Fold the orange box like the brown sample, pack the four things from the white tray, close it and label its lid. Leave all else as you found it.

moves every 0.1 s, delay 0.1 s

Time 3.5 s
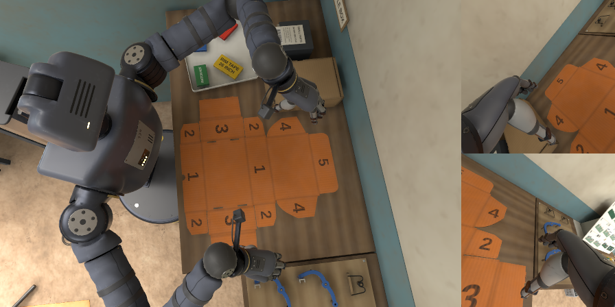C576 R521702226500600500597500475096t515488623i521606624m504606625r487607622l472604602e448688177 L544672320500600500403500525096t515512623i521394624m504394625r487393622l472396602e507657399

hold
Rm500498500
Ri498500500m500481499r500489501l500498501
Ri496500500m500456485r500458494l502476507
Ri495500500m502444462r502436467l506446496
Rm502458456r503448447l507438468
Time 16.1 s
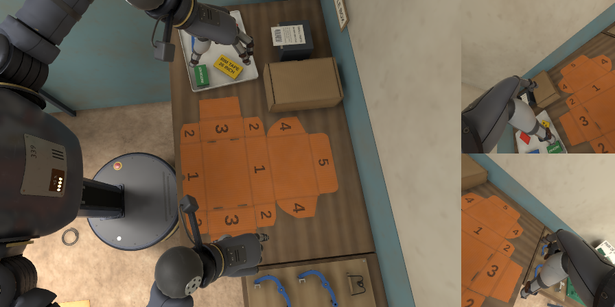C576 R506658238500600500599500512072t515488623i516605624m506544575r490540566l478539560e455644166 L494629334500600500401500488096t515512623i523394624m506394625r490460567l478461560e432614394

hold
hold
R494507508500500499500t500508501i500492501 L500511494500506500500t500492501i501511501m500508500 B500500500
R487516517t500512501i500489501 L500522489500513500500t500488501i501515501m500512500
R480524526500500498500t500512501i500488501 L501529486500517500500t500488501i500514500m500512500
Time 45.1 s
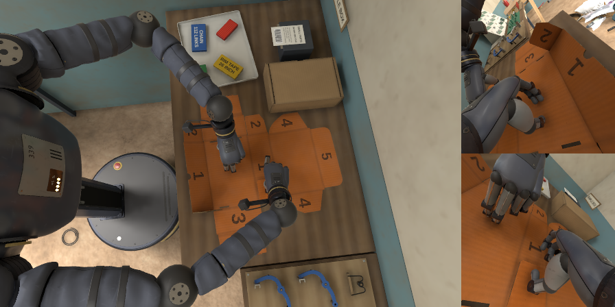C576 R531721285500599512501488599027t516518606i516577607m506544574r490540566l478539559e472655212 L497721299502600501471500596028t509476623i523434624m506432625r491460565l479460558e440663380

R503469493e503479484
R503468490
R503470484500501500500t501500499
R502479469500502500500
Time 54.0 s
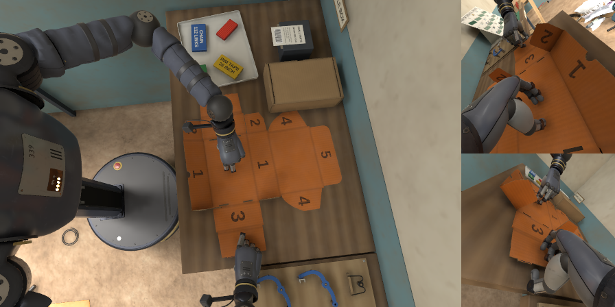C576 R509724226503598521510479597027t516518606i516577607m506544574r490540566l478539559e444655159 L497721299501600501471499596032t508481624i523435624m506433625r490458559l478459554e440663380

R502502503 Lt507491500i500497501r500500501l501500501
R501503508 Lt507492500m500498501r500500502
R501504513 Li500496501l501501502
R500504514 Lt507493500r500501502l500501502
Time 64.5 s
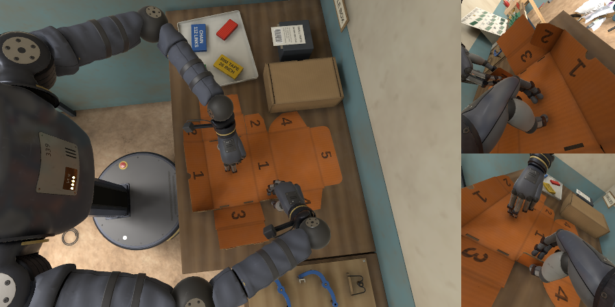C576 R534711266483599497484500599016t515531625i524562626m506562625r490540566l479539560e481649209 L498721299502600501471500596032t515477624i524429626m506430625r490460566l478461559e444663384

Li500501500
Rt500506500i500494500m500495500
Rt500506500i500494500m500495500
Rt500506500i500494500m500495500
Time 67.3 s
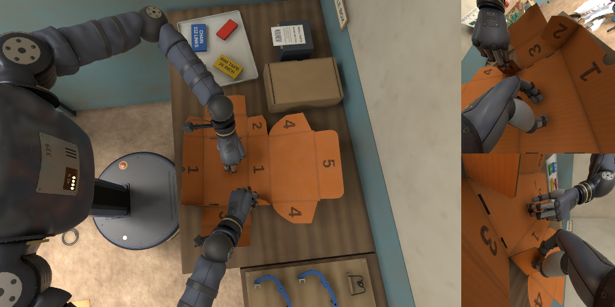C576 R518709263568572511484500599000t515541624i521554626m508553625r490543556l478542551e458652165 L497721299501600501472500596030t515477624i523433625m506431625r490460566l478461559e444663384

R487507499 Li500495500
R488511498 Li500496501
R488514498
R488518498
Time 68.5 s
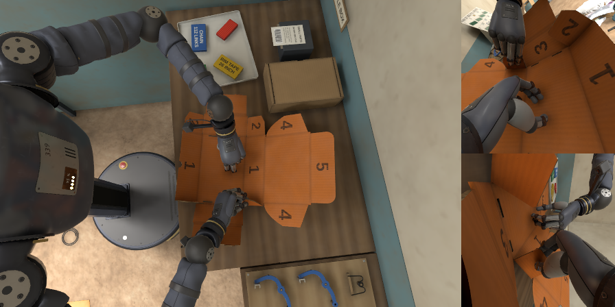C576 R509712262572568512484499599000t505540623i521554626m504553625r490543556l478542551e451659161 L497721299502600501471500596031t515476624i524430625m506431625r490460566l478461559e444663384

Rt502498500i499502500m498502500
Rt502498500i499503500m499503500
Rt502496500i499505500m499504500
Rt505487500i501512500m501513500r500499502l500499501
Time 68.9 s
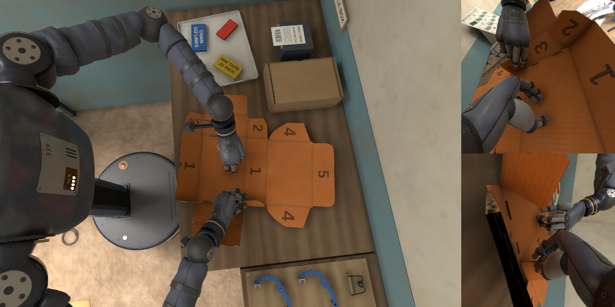C576 R509715262571569512484499599004t506537624i520557626m502556625r490543556l478542551e451659162 L498721299502600501471500596031t515476624i524430626m506431625r490460566l478461559e444663384

Rt506480500i502519499m501519500r500498506l501498505
Rt506477500i503519500m503521500r500498505l500498504
Ri502516500m503516500r500497505l501498506
Rt502491500i502509500m503509500r500498503
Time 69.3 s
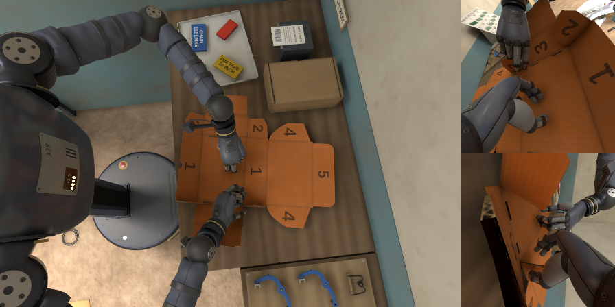C576 R509715262571570512484500599045t513516624i522577626m503577626r490541561l478540555e452659162 L498721299502600501471500596031t515476624i524429626m506431625r490460566l478461559e444663384

Rr500499503l501500504
Rm501501500l500500502 Li501499500
Rr500500502
Rr500501501 Li501500500
Rt501500500r500501501
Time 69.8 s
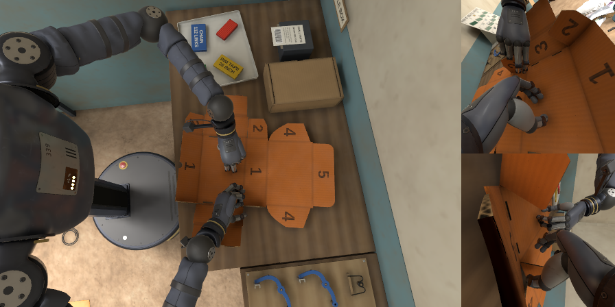C576 R509715262571570512484500599057t514510624i523583625m506583625r490539565l478539559e452659162 L498721299502600501471500596031t515476624i524429626m506431625r490460566l478461559e444663384

R500498500r500501501 Li499500500
R499490500 Li499500500
R499482500 Li499501500
R499478500
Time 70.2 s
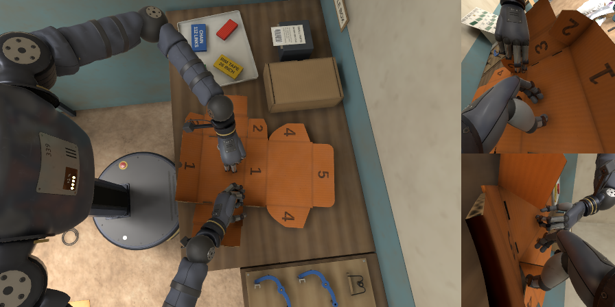C576 R509713262571570512484500599057t515510624i523583625m506583625r490540566l478539559e452658161 L498721299502600501471500596031t515476624i524429625m506431625r490460566l478461559e444663384

R498478500
R497476501500503502500
R496476503501506504500
R494483506503510506500
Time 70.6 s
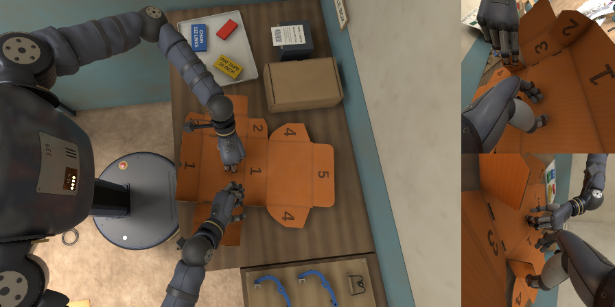C576 R507702262570571510487499599057t515510624i523583625m506583625r490540566l478539559e453653160 L498721299502600501471500596030t515476624i523430625m506431625r490460566l478461559e444663384

R493490508504514508500
R492495508505516510500e506510510
R492497508505516510500
R492497508504516510500
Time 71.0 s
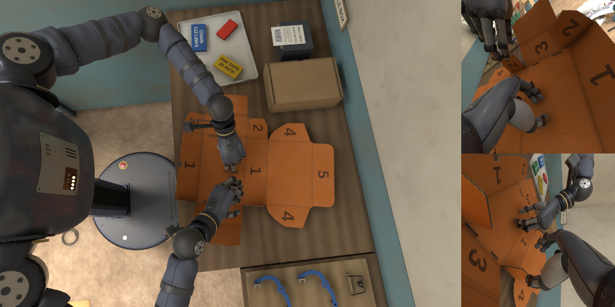C576 R504698264563578502504493600057t515510624i523583625m506583625r490540566l478539559e454656163 L498721299502600501471500596030t515476624i523431625m506431625r490460566l478461559e444663384

R492497508504516510500
R492497508504516509500
R492497508504516509500 Li501498501
R492497508504516510500
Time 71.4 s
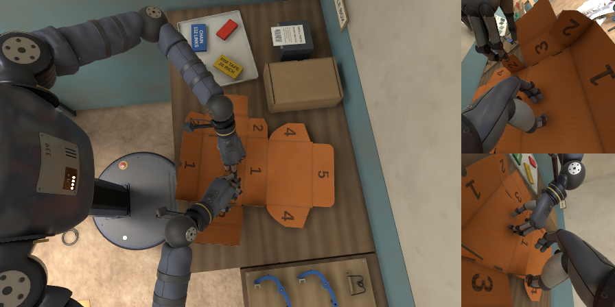C576 R500697267551586494529490595057t515510624i523583625m506583625r490540566l478539559e457661168 L498721299502600501471500596030t515476624i523431625m506431625r490460566l478461559e444663384

R493497508504516510500
R493497507504516509500
R492497507504516509500
R492497507505516509500 Li500498500
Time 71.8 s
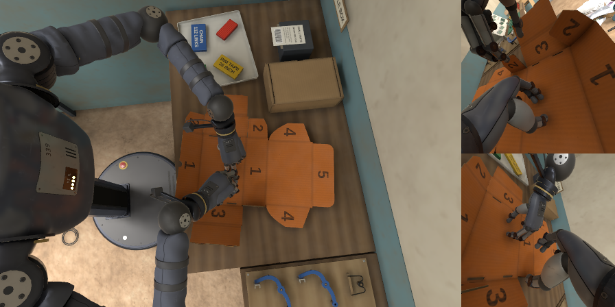C576 R497696270536593489552490585057t515510624i523583625m506583625r490540566l478539559e461665175 L498721299502600501471500596030t515476624i524431626m506431625r490460566l478461559e444663384

R493497508505516510500
R493497507504516510500
R493498507504516510500
R493498507504516509500e507504518
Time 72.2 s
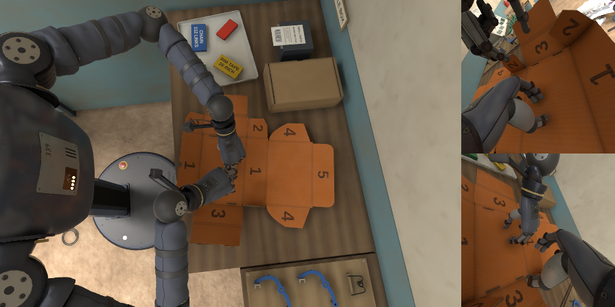C576 R492695273519598489572493569057t515510624i523583625m506583625r490540566l478539559e464669183 L498721299502600501471500596031t515476624i524430625m506431625r490460566l478461559e444663384

R492498506504516509500
R490499506504516509500 Li499498500
R486502506505516509500
R479508504505514506500
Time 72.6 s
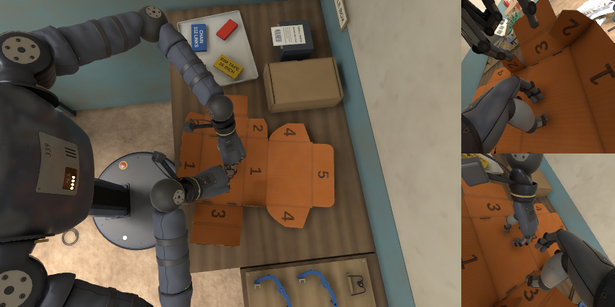C576 R488694276504600493587500550057t515510624i523583625m506583625r490540566l478539559e466672190 L498721299502600501471500596031t515476624i524430625m506431625r490460566l478461559e444663384

R472515501504512503500 Li500499501
R468521499503508499500 Lt500501501
R467523497502505496500
R468523496501503495500e485516496
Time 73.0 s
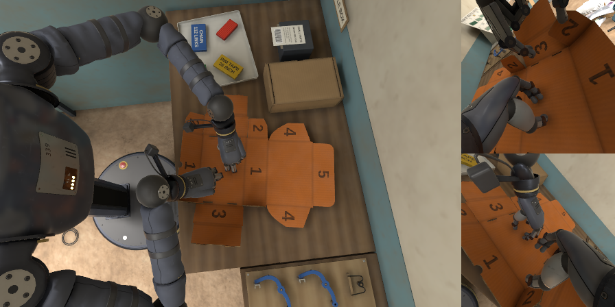C576 R477700277498600500594502534057t515510624i523583625m506583625r490540566l478539559e462679193 L498721299502600501471500596031t515476624i523430625m506431625r490460566l478461559e444663384

R472522497502503495500
R487521499502502493500 Li501499500
R502519501503501491500
R511516502503500490500 Lt500500499
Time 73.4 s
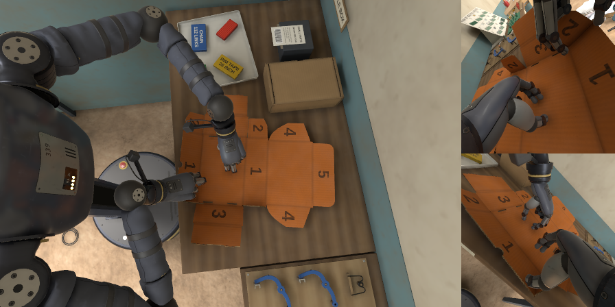C576 R466709276507600502595493529057t515510624i523583625m506583625r490540566l478539559e455686191 L498721299502600501471500596031t515476625i523430626m506431625r490460566l478461559e444663384

R512513501503499491500
R508508501502499494500
Li500500501
Rt500500501 Li500500501
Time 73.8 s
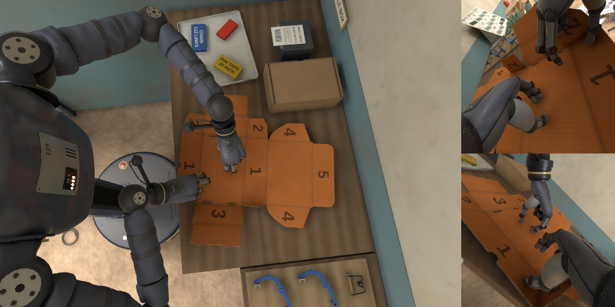C576 R471714277519598506593480529057t515511624i523583625m506583625r490540566l478539559e452687188 L498721299502600501471500596031t515476624i524430625m506431625r490460566l478461559e444663384

Li500499500
R500498500t500495501i500504500m500505500 L500501501t500506501i500493500m500494501
R500488500t500485500i500513500m500513500 L500495501t500513500i500484499m500487500
R501478500t500483499e510493507 L500490500501501500500t500512500i500482499
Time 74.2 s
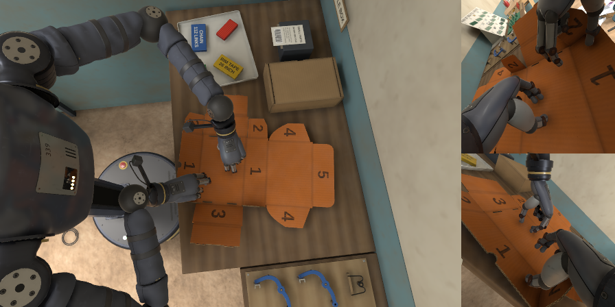C576 R471714277519598506593480529058t515510625i524584625m506584625r490540566l478539559e452687188 L498721299502600501471500596033t515477624i524429625m506429625r490460566l478461559e444663384

R501471500t500490499e514491509 L497491499500504500500t500508500i500490499m500492500
R503468499499499501500t500498500 L495496499500507501500i500499500
R510465497497497505500t500502500 L494499500500508501500i500503500
R518465495496494509500 L494500499500508501500i500503501
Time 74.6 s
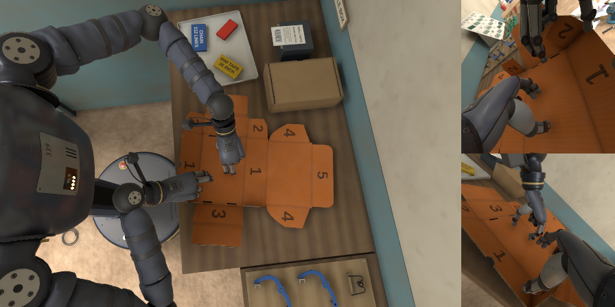C576 R472703277519598506593480530085t515496624i524596626m506595625r490540566l478539559e457683190 L496718299501600501477499597059t515489624i524414625m506417625r490460566l478461559e444662384

R525468492496490511500 L493501499500508501500
R529474490496487511500 L494501498499508501500
R530482490497484508500 L497503499
R530489491498483505500 L499507500
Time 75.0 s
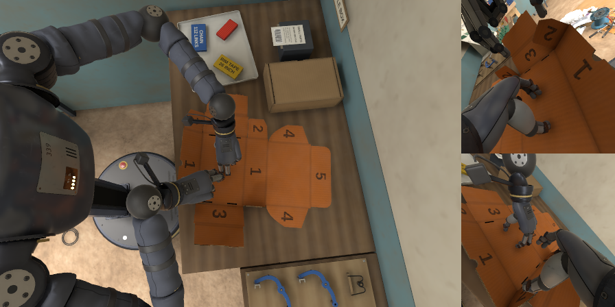C576 R481690274504600501590496543083t515498624i524596625m506596625r490540566l478539559e464673187 L494718298500600500488500599058t515489624i524417626m506417625r490460566l478461559e445662384

R530495491499482503500 L500508501
R529499491500481502500 L500509500501500500500
R529501491501481501500 L500510500
R529502491501482500500e497489488 L499513501
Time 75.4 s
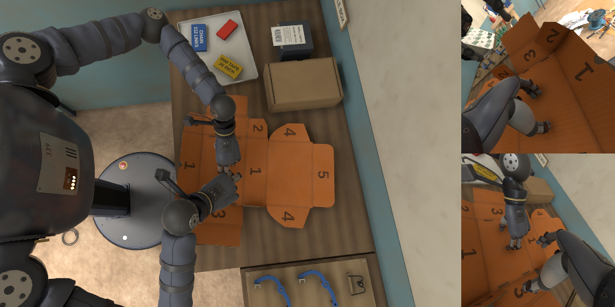C576 R493687270498600499576502566083t515498624i524596625m506596625r490540566l478539559e463666179 L494721298500600500489500599057t515489624i524417626m506418625r490460566l478461559e445664383

R530502491501482500500 L499518501
R531503492501481501500 L500522501
R531503492501481501500 L503522500501498501500m501498500
R532503492500481501500 L506522498501496502500i499496500m501497500
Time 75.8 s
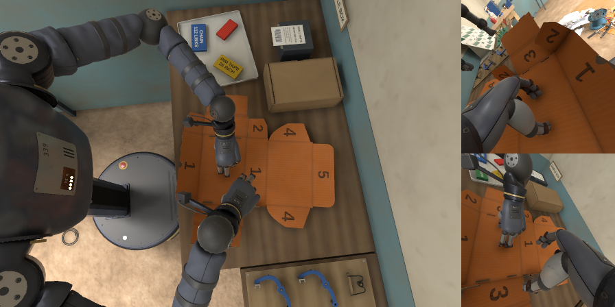C576 R505687266497600500555501584083t515498624i524596625m506596625r490540566l478539559e463662176 L494721298501600499489501599057t515492624i524420625m506419625r490460566l478461559e445664382

R533503492500482501500 L509522497501496501500t500496501m500496501
R533503492501482501500 L511522497501496500500t500493500i498493500m500496501
R533503491501481500500 L512522497501495500500t498489501i498491501
R533504491500481500500 L513522496501495500500t497493500i499494501m499497501
